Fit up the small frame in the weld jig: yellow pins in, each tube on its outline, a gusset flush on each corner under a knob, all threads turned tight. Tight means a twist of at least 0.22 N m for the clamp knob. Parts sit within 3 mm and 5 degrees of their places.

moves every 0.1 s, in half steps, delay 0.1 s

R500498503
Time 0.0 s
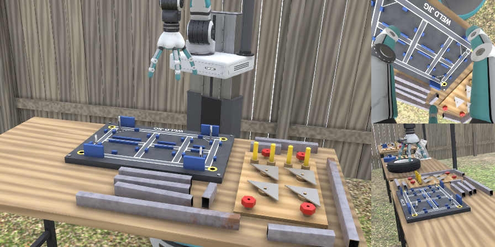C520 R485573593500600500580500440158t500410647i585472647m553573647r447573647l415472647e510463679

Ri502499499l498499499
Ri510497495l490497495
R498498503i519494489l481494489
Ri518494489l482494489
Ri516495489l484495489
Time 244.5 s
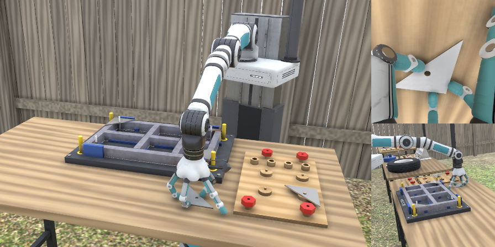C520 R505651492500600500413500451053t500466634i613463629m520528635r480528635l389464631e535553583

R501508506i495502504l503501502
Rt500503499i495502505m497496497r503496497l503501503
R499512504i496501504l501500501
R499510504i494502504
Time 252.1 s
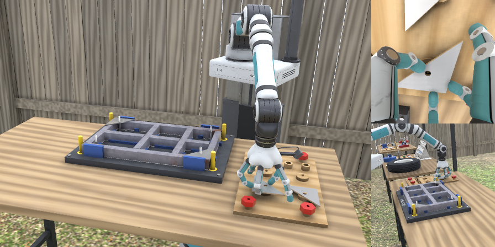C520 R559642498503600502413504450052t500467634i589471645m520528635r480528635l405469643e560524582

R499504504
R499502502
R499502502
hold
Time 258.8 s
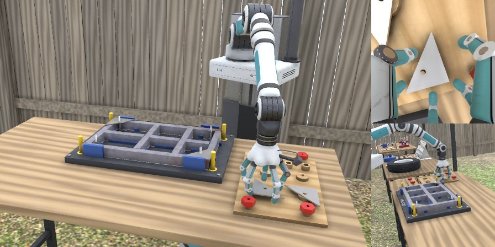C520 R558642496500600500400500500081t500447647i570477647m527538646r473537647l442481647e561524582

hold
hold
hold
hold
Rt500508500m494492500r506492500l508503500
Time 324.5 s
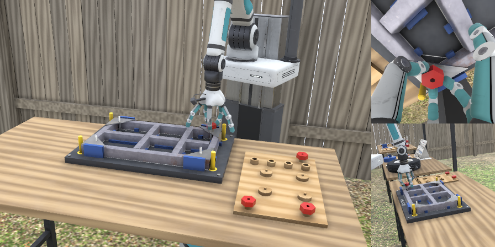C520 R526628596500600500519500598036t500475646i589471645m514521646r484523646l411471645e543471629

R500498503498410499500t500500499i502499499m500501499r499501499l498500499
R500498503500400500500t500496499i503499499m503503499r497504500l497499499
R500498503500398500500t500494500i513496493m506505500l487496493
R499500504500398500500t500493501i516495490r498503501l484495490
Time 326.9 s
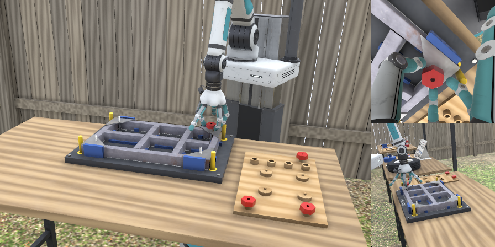C520 R526628596499600500596501471049t500467647i609464632m519527646r481526646l387463629e543471629

R500498503498398499500i502499498
R500498503500400500500
R499498502500400500500i504499496
R499498502500398500500
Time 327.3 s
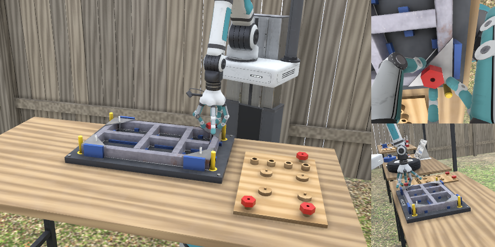C520 R526628596500600500584500555049t500467647i609464633m519527646r481526646l387463629e543471629

R499498504500422500500
R499498504500462500500i502499498
hold
hold
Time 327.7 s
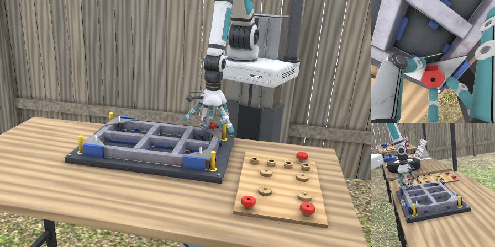C520 R526628596500600500558500581049t500467647i609464633m519527646r481526646l387463629e543471629

Rt500502500i504499496m500499500r501499500
R500500503500504500500t500505500m498496500r503496500
R500500503500506500500t500505500m496494500r505493500
R499498502498508499500t500505500m494492500r503496500
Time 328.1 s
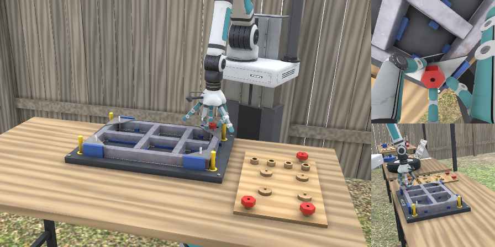C520 R526628596500600500560500580044t500470647i609464633m518525646r483524646l387463629e543471629

R499498502498520499500t500501500m497497500r503496500
R499498504500536500500m497497500r502497500
R500498503500562500500t500512495i502499498m495493496r506491496l502501502
R500498503500588500500t500521489i499500501m490486491r510485491l506502505
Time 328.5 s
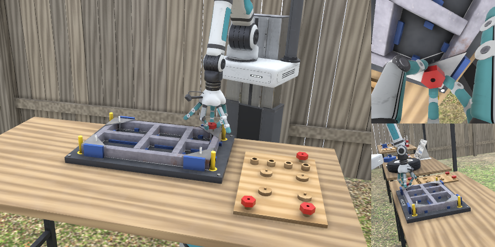C520 R526628596500600500576500565036t500472647i609465633m514520647r486521647l387463629e543471629

R499498502500600500500t500528482i496501503m486481485r514478484
R499498502500602500500t500529481i495502504m484480484r514476483l506502505
R499498502500602500500i495502504r514476483l506502505
R499496502500602500500i494502504l506502505
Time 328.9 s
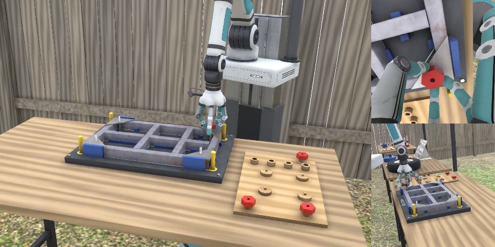C520 R526628596500600500600500496030t500476645i605466636m514518645r488520646l394466635e543471629

R499496502502602501500i494502504l506502504
R499496502502602501500i495502504r514475483l506502504
R498496503500602500500i494502503l507502504
R498496503499602502500i496501502r513475483l507502504
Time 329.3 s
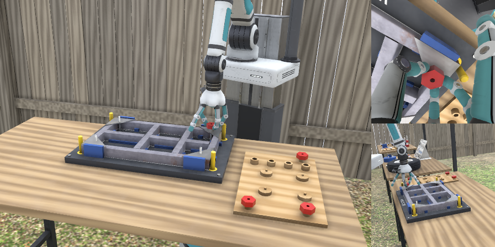C520 R526628596500600500561500421031t500476645i598468641m514518645r489521646l402468640e543471629

R498496503500602500500i499500500m484480485l507502504
R498496503500602500500i497501502l506502503
R498496503500602500500
R499496504500602500500
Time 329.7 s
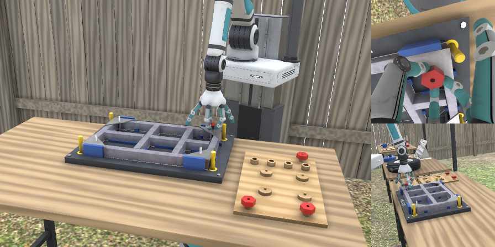C520 R526628595500600500498500400030t500476645i594469643m514518645r489520646l409470644e543471629

R499496504500604500500i499500500m483481484l502501501
R499496504500606500500
R499496504500608500500
R499496504501608498500i498501501m483481485
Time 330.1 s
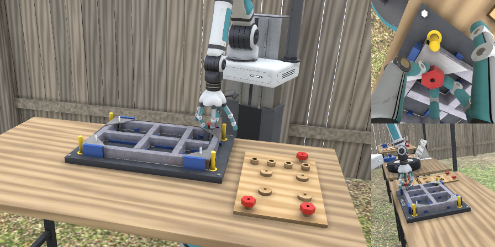C520 R526628595500600500420500440030t500476645i592470644m513518645r488520646l411471645e543471629

R499496504501604498500
R501496506500602500500
R501496506500602500500
R501496506500604500500
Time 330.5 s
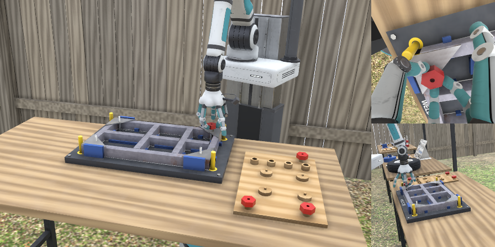C520 R526628595500600500400500504030t500476645i590471645m513518645r488520646l411471645e543471629

R501496506500604500500
R501496506500602500500
R502496504500602500500i499500500m481483485r511473483
R500496503500604500500m479484485r509473483
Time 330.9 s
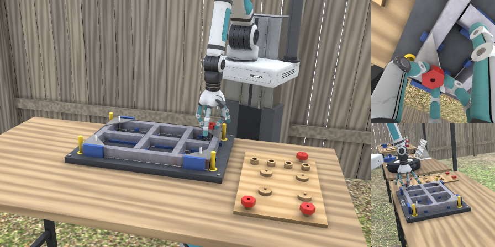C520 R526629596500600500432500573031t500476645i590471645m517516645r492521645l411471645e543471629

R500496503500604500500m476485484r506472483
R500496503500604500500
R500496503500606500500t501527482m474488484r503469482
R500498503500496500500
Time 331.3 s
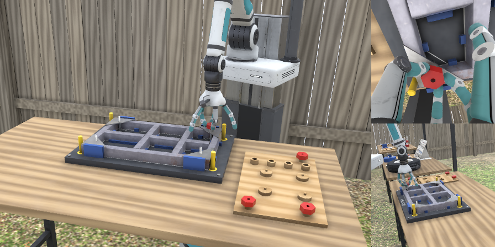C520 R526629595500600500501500600031t500477645i589471645m520513645r497525645l411471645e543471629

Rt501527482m471491485r499466482
Rt502527483r501466482
Rt502527482
R505498503t502527483
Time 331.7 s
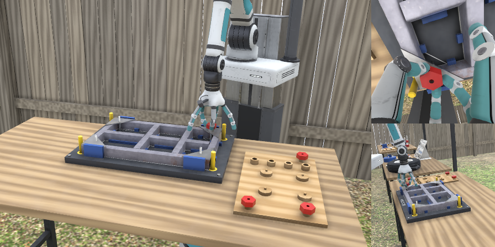C520 R525629595500600500489500599030t500477644i589471645m515516644r491523645l411471645e543471629

Rt502524485m480487487r508470482
Rt501512494m492494495r505487494
R505500503t500499500m499500500r500500501
Rm500501500r499500500
Rr498500500
Rt500500499m499501500
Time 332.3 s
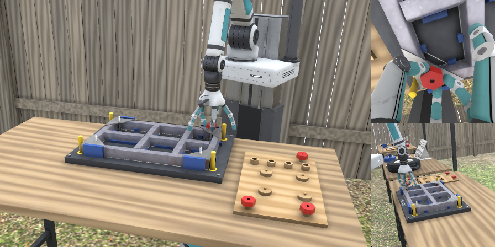C520 R526629595500600500490500600034t500475645i589471645m518516645r492525646l411471645e543471629

Rt500499500m499502500r497500500
Rt500494500i504499498m501507500r493504500l496499498
R502498504t500488501i513496493m503512500r490507500l487496493
R500488503t500491501i516495490m504514500r488505500l484495491
R500474503t500495501i515495490m503508501r493501501l485495490
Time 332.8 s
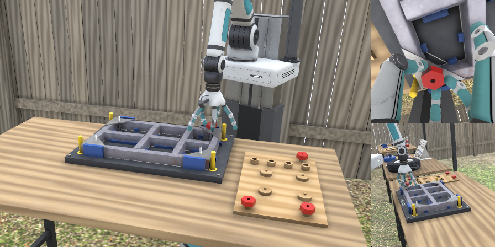C520 R526628596500600500490500600050t500467645i597468641m519525645r484530646l403469641e543471629

R506454499t500499501i512496491m501502501l490496492
R515436496500496500500
R542444483500474500500i505499496
R575468467500444500500
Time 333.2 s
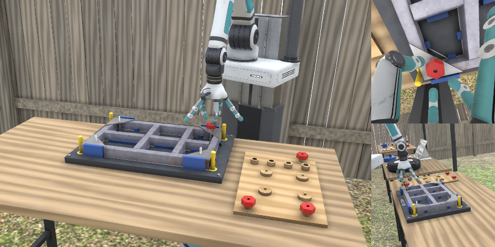C520 R531617594500600500482500598056t500464646i612464630m521529646r479530647l393465635e551465639

R585486460500422500500i501500499l496499497
R580494464500412497500
R572498468500406497500i501499499l496499497
R571498469500404497500i502499498l496499496
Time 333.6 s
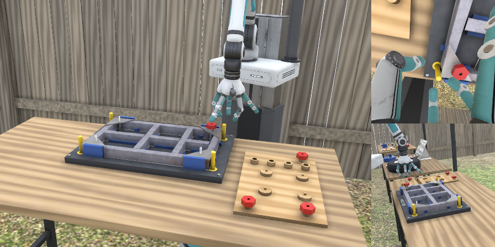C520 R547615586500600500433500574056t500464646i611464631m521529646r479530647l390464632e558465637

R572500468500406497500
R572502468498406499500i501500499l497499497
R571504469500406500500
R571504469501406498500
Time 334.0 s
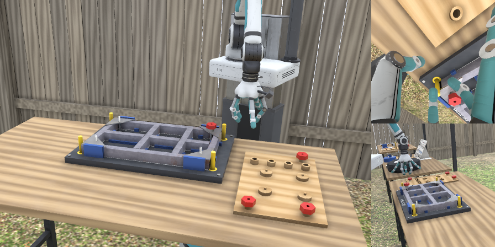C520 R562615578499600500401499510056t500464646i613463629m521529646r479530647l389464631e564467632

R572506468500406497500
R570506467500406497500
R571508469500406497500
R571512469498406499500
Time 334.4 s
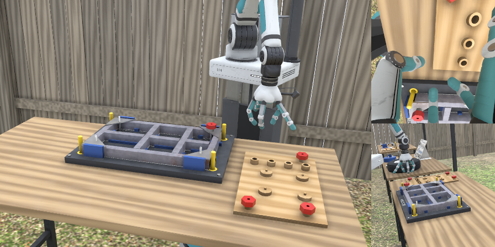C520 R578617571500600501419500442056t500464646i613464629m521529646r479530647l388464630e570470626

R568514470498408499500
R568516470501408498500
R568520470501406498500
R570526471498406499500
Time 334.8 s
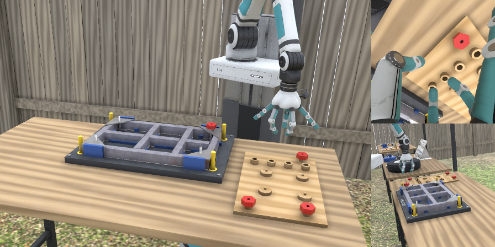C520 R594621563499600501477501403056t500464646i613464629m521529646r479530647l388464630e578476619

R567540471498420499500
R560554474498440499500
R539554483500466497500
R515544493500488497500
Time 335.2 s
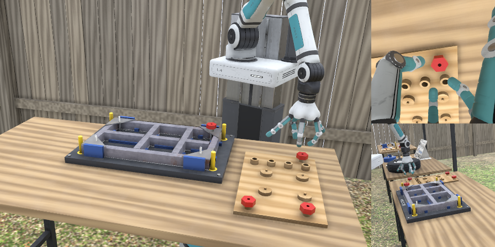C520 R608631557499600500530501405056t500464646i613464629m521529646r479530647l388464630e587485610

R502524501498498499500
hold
hold
R499498502
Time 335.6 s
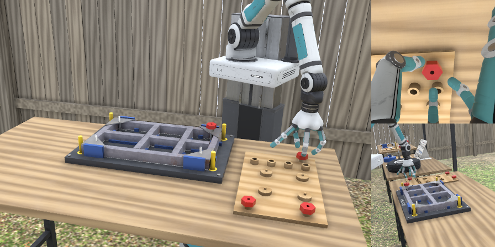C520 R609636556500600500533500406056t500464646i613464629m521529646r479530647l388464630e588487608

R499500502r500499500l499500499
R497508500500506500500t500504500m498497500r502496500
R496518502500512500500t500507500m496495500r504494500
R496524502500510500500t500510500m494492500r506492500l498499498
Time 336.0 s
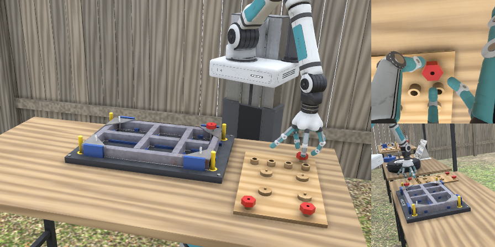C520 R609638556500600500528500404050t500468647i613464629m520527646r480527647l389464631e588489607

R497524500t500510500m494491500r506492500
R499516502500502500500t500506498i499500501m497496499r504495498l499499498
Rt500516492i496501504m492489494r509487493l502500501
Rt500526484i494502505m486481487r515480486l504502504
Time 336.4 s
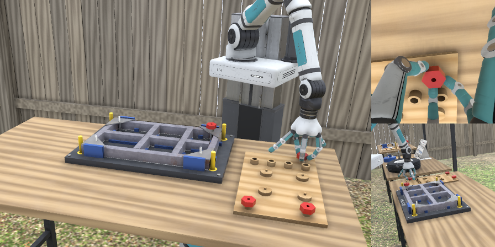C520 R608641556500600500526500403035t500475646i612464630m515521646r485521646l391464632e589491605

Rt500530480i493502506m484478484r517477483l505502504
Rt500530480i494502505m484477484r517476483l505502504
Ri494502505l505501504
Rt500529481i494502505r516476483l506502504
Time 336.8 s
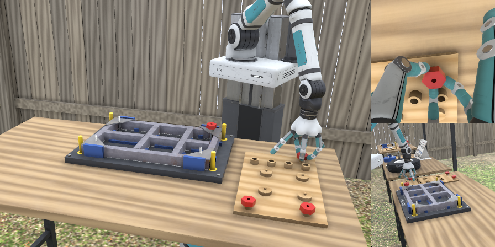C520 R608642556500600500526500403033t500477645i604466637m515520645r486521646l397466638e589491604

Ri494502504l504501503
Ri497501502l502501501
R497486500
R494470501500498500500
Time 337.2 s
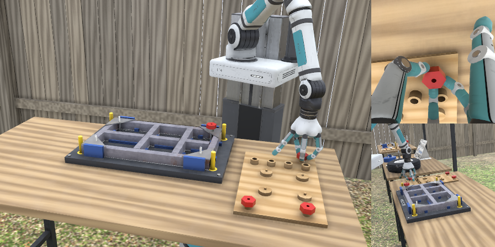C520 R608641556500600500526500403033t500477645i597469642m515520645r486521646l404469642e588491605

R477452498500488500500
R452438495500472500500
R428438491500452500500
R412448489500432500500
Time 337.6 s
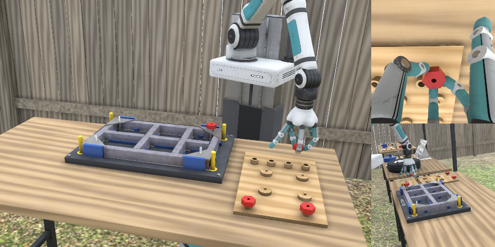C520 R599629555500600500546500411033t500477645i597469642m515520645r486521646l405469643e581483610

R405460489500422500500
R402468489502422501500
R402474486500422503500
R402478486499422502500
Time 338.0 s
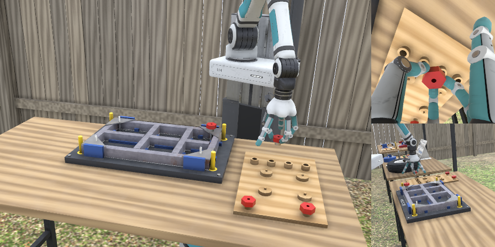C520 R577622551500600500588500452033t500477645i597469642m515520645r486521646l405469643e570478613

R400482488500422500500
R400484488500422500500
R402486486499422502500
R400488488499422502500
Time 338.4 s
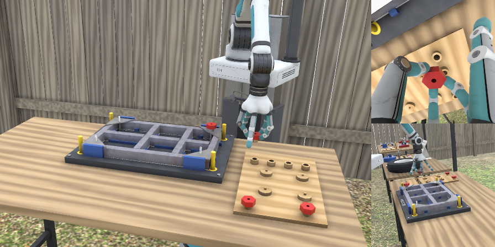C520 R555619548500600500600500509033t500477645i597469642m515520645r486521646l405469643e559478614

R399490487499424502500
R399494487500424500500
R399496487500422500500
R397498486499424502500
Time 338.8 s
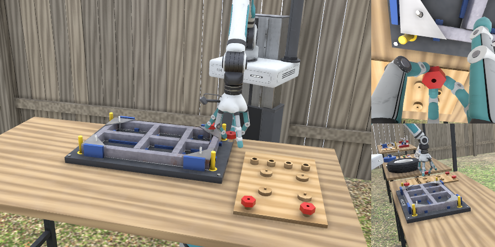C520 R533617545501600500578500563033t500477645i597469642m515520645r486521646l405469643e549480612

R400500488499442502500
R411504491499462502500t500528481r515475483
R440512494499482502500
R470516498
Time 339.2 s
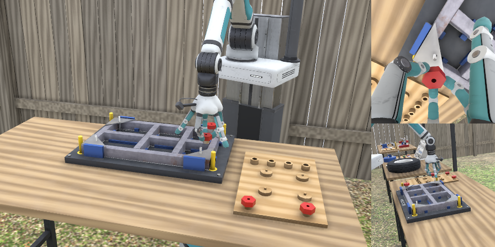C520 R514619542500600500555500584033t500477645i597469642m514520645r485520646l405469643e541484610

R490510500500500500500
hold
hold
R499496504499500502500
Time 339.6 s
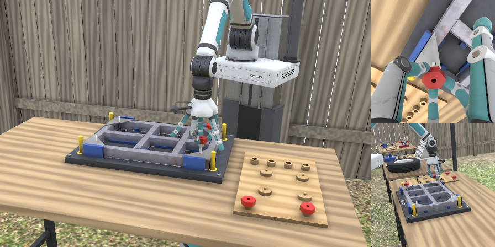C520 R513621542500600500555500584033t500477645i597469642m514520645r485520646l405469643e540486609

hold
R500498503
R499502502
R498504503
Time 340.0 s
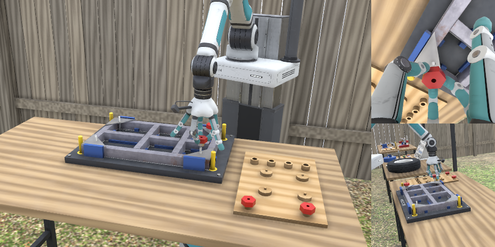C520 R513621542500600500555500584033t500477645i597469642m514520645r485520646l405469643e540486609

R498506503
R500508503
R500508503
R500510503
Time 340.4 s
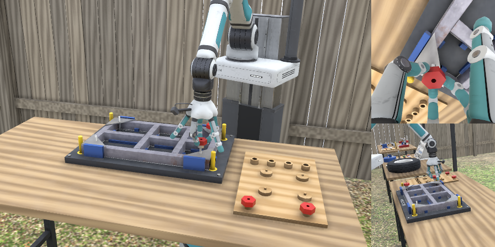C520 R513623542500600500555501584033t500477645i597469642m514520645r485520646l405469643e539487608

R499510504
R499508504
R500508503
R500510503
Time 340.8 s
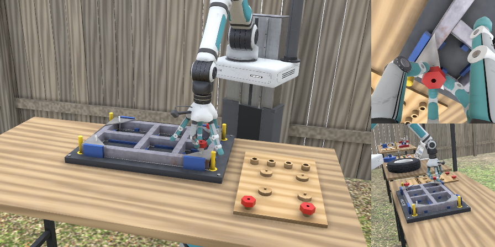C520 R513625542499600500555501584033t500477645i597469642m514520645r485520646l405469643e539488607

R500510503
R499508504
R499502504
hold
hold
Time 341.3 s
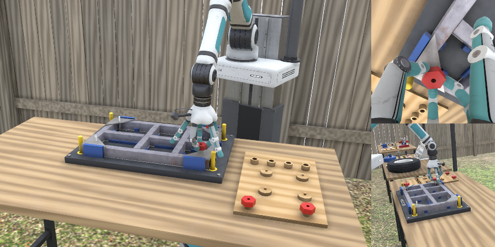C520 R513627542500600500555501584033t500476645i597469642m514520645r485520646l405469643e538489606

R499502504500524500500
R499502504500550500500
R499502504500576500500
R499502504500596500500
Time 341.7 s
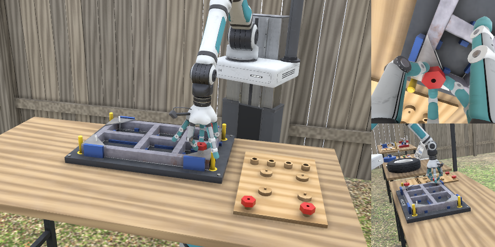C520 R512627542500600500579500561033t500476645i597469642m514520645r485520646l405469643e538489606

R499502504500604500500
R499502504500606500500
R499502504500608500500
R499502504500608500500
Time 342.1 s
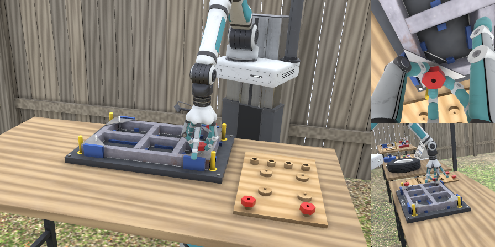C520 R512627542500600500597500476033t500476645i597468642m514520645r486520646l405469643e538489606

R499502504500606500500
R501502506500606500500
R501502506500606500500
R499502504500606500500
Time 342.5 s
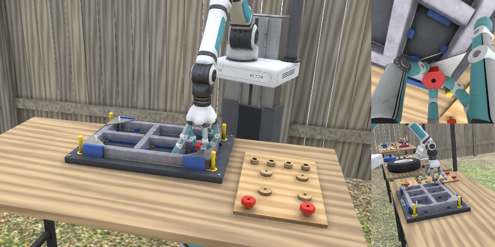C520 R513627543500600500559500419033t500476645i597468642m514520645r486520646l405469643e538489606

R499502504500606500500
R499502504500608500500
R500502503500608500500
R500502503500606500500
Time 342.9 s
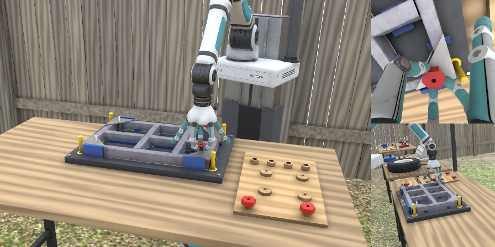C520 R513627543500600500483500402033t500476645i597468642m515520645r486520646l405469643e538489606

R500502503500606500500
R500502503500606500500
R500502503500606500500
R500502503500608500500
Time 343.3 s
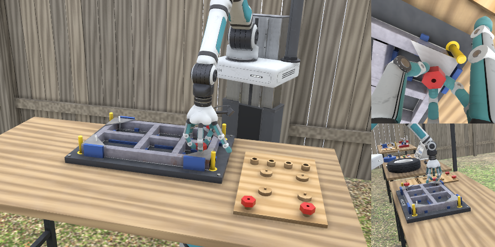C520 R513627542500600500412500452033t500476645i597468642m515520645r486520646l405469643e539489606

R499502504500608500500t500528482m484478483
R499502504500606500500
R498502503500606500500
R498502503500606500500
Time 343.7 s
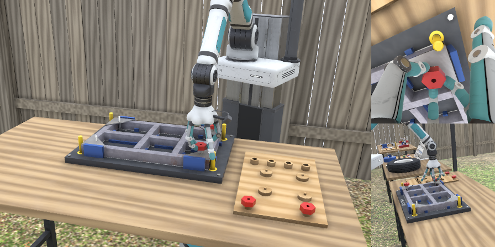C520 R513627542500600500402500520033t500476645i598468642m515519645r486520646l405469643e539489606

R499502504500606500500
R499502504500608500500
R498502503500608500500
R499502504500606500500
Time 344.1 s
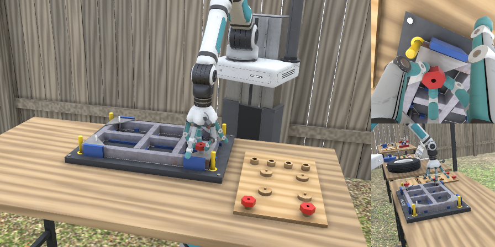C520 R513627542500600500447500585032t500476645i598468642m515519645r486520646l405469643e538489606

R499502504500606500500
R499502504500606500500
R499502504500586500500
R499502504500546500500m483479484r514474483
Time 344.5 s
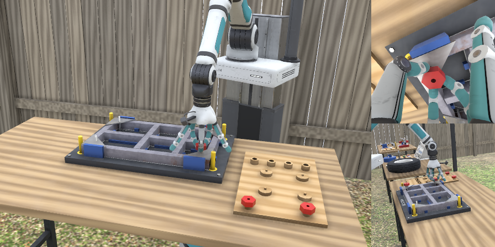C520 R513627542500600500517500599032t500476645i598468642m515519645r486520646l405469643e538489606

hold
hold
R501502506500496500500t500523487m487482488r512479487
R500502507500490500500t500509496i501500500m495493496r505492496l498499499
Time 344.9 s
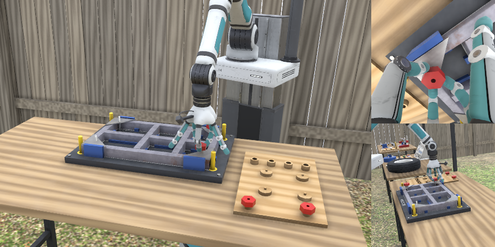C520 R513627542500600500522500598033t500476645i598468642m514520645r485520646l405469643e538489606

R500502507500478500500t500500499m501500500r501500500l499500500
R501502506502462501500t500500499r500501500
R501502506502434501500t500500499m501500500r500502500
R501502506500410500500i499500501m501501500
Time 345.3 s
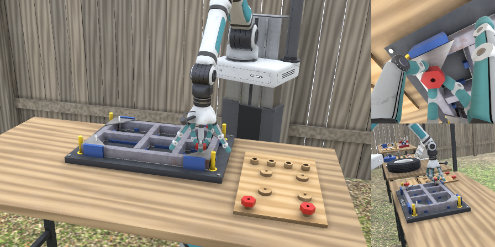C520 R513628542500600500491500600036t500473645i598468641m515521645r484521646l406470644e538489606

R499500504498400499500t500498500i502499499m502502500r498503500l496498497
R499496502498398499500t500495500i506498496m504504500r497505500l493497495
R499496502500398500500t500494501i507497494m505505500l492497494
R500498503500398500500t500496501i505498496m503504501l488496491
